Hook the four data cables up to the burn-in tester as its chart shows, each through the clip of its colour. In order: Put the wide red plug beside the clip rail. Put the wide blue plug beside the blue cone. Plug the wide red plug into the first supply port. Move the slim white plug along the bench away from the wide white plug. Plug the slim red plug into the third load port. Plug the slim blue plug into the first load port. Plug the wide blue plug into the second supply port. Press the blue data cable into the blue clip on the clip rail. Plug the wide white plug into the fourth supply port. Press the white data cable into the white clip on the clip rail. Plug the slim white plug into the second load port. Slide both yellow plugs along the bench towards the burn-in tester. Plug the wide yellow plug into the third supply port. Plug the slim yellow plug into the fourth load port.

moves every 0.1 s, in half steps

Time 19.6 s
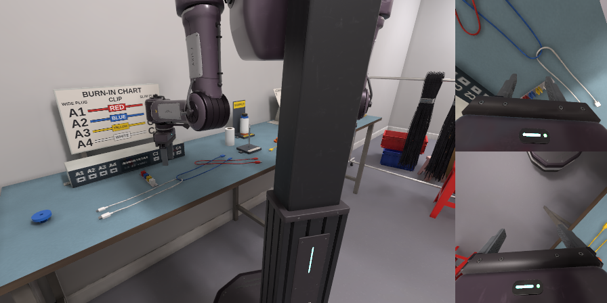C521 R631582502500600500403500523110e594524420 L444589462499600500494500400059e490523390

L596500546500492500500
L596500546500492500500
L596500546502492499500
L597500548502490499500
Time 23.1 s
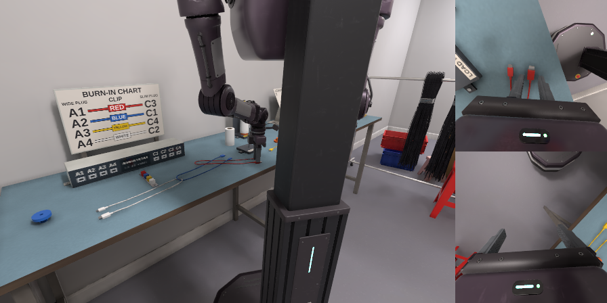C521 R631582502500600500403500523110e594523420 L537604496500600500515500401029e495521421

L499522498
L499510498
hold
hold
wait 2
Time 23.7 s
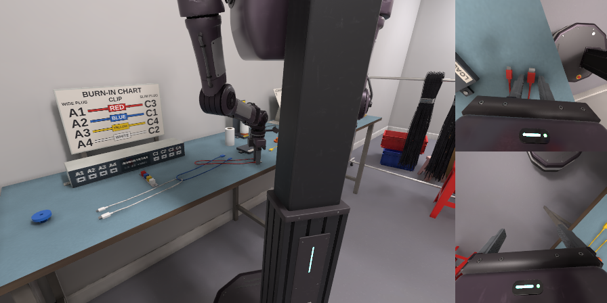C521 R631582502500600500403500523110e594523420 L537607496500600500515500401029e495520422

L497500497500502500471
hold
L499498498
hold
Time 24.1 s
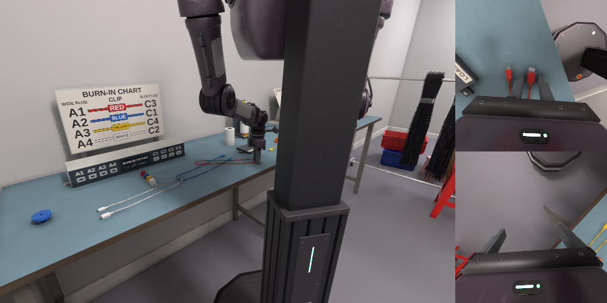C521 R631582502500600500403500523110e594523420 L537607496500600500514500401024e495520422

hold
hold
hold
hold
L498488494500502500500
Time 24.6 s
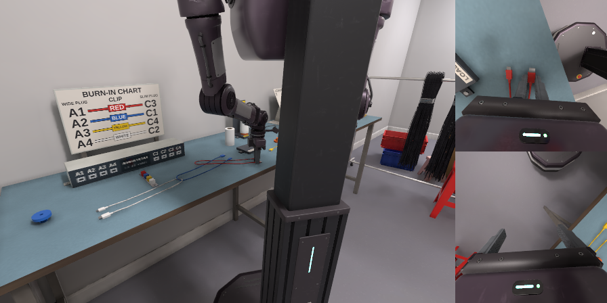C521 R631582502500600500403500523110e594523420 L537606496500600500514500401015e495520422

L494468487500508500500
L486450470500520500500
L474440449501534502500
L462446430500548500500
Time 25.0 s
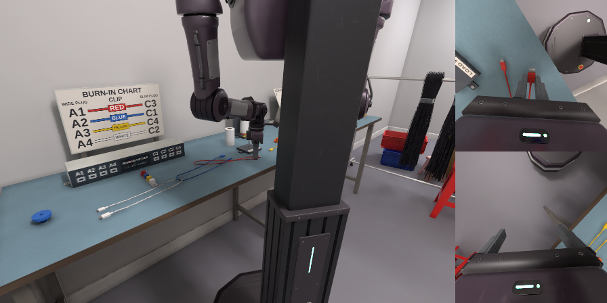C521 R631582502500600500403500523110e594523420 L534597490500600501499501400015e489523413

L451462419500560500500
L443476413498564501500
L439482411498562501500
L437486412498562501500
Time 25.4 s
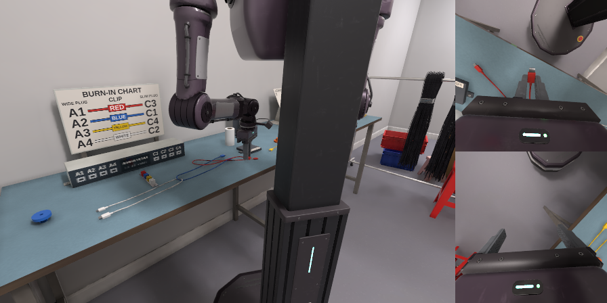C521 R631582502500600500403500523110e594523420 L523590472500600501455501411015e479523395

L434490415498562501500e460484427
L431494417500560500500e461478432
L425496419500558500500e459472433
L420498426498556501500e457468440
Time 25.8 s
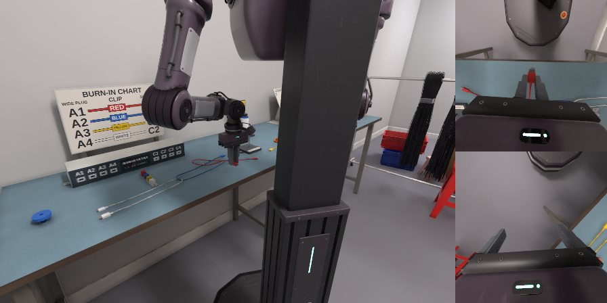C521 R631582502500600500403500523110e594524420 L506588452500600501417501445015e469518378

L413500434498554501500e448464452
L408502443498552501500e438462465
L402502455500550500500e427456476
L400500462499548498500e418448487
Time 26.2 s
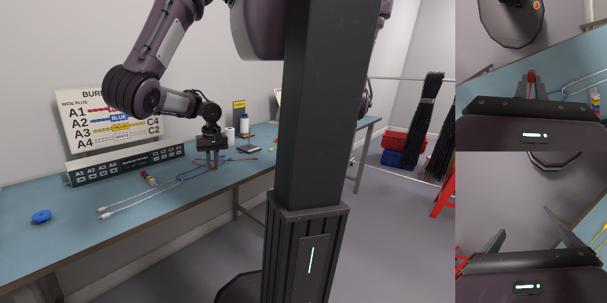C521 R631582502500600500403500523110e594524420 L485588441500600501402500481015e454509370

L398502466500546500500
L398502475500544500500
L397502480500544500500
L398502487500544500500
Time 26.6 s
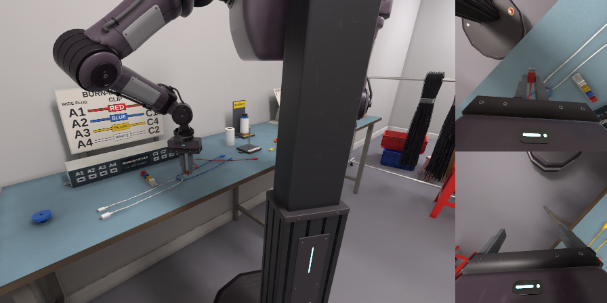C521 R631582502500600500403500523110e594524420 L465589436501600500401501512015e436494369

L395504497501542502500
L397504509500542503500
L397504519498540501500
L399506527500538500500
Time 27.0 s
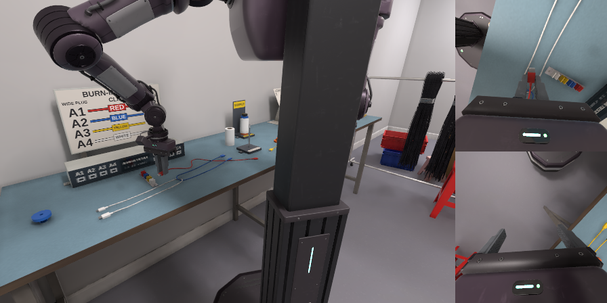C521 R631582502500600500403500523110e594524420 L439590439500600500411501546015e425484374

L401508530500538500500
L404508534501536502500
L409512540501534502500
L418516545500528500500
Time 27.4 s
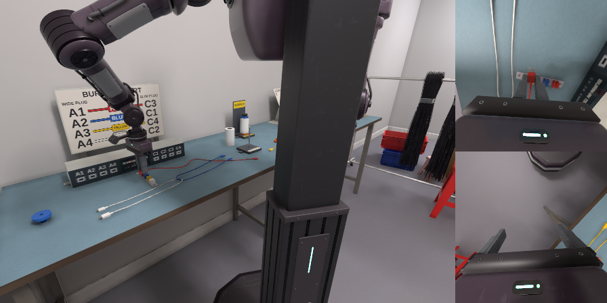C521 R631582502500600500403500523110e594524420 L418593447500600500427500568015e422484382

L432520549500520500500
L445522547501514502500
L460520540501512502500
L474518531500508503500
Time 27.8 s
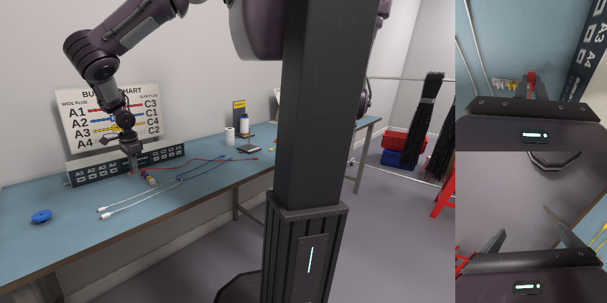C521 R631582502500600500403500523110e594524420 L407598457501600500435501576015e424491394

L486518521
L493514511
hold
hold
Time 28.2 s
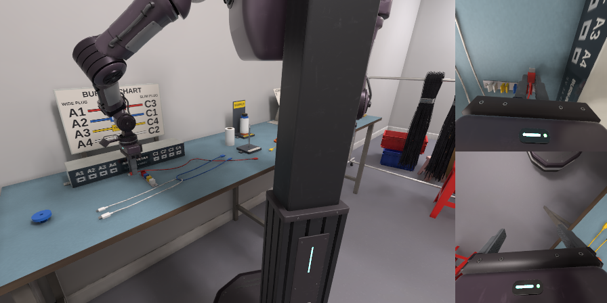C521 R631582502500600500403500523110e594524420 L405601459500600500435500576015e426494398

L503498500
hold
hold
L502498499502502499500
hold
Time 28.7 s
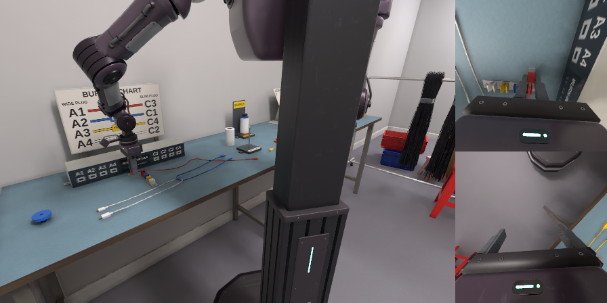C521 R631582502500600500403500523110e594524420 L405601460500600500435500576015e426494399

L503496497500500500500
L503496497
hold
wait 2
L504498499
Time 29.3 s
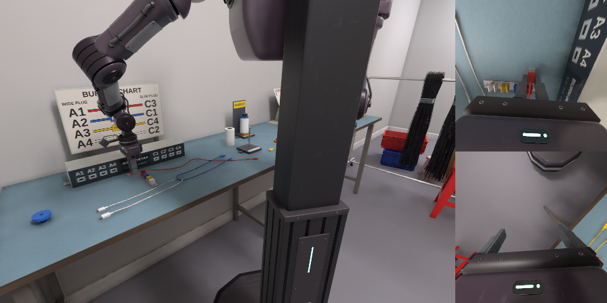C521 R631582502500600500403500523110e594524420 L405601460500600500435500576015e426494398

hold
hold
hold
L502510499
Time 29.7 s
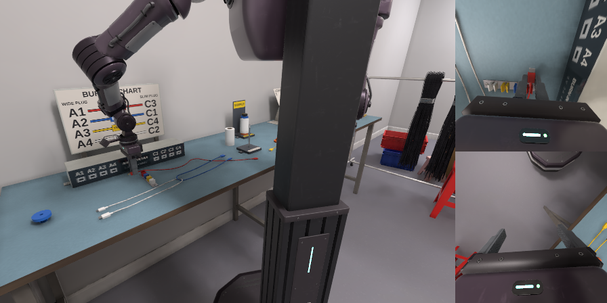C521 R631582502500600500403500523110e594524420 L405601460500600500435500576015e426494398

L502522499500498500500
L498522494
L492516486
L487510484
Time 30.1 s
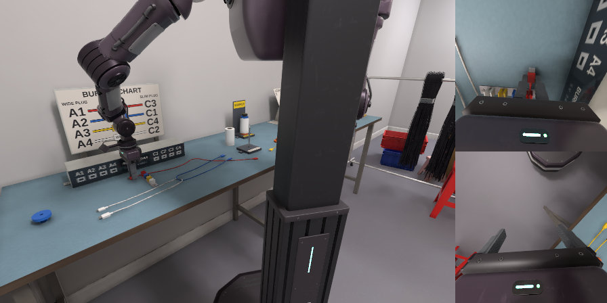C521 R631582502500600500403500523110e594524420 L404606458501600500435500576015e427495400

L486502483
L491498489
hold
hold
